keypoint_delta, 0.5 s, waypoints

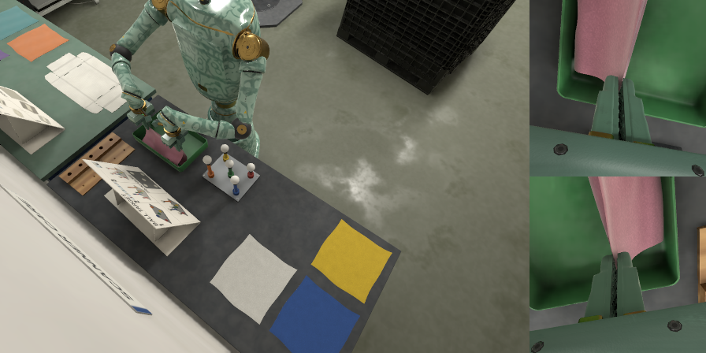R -515 1132 869, -1 100 -1, -59 -1 -81, 2. L -350 1132 749, -2 100 -3, 59 4 81, 2. Base. Camera 1227, 3 88 47, 100 -4 0

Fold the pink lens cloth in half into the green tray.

R527530537480500473485496480 L526530535480500474485496481
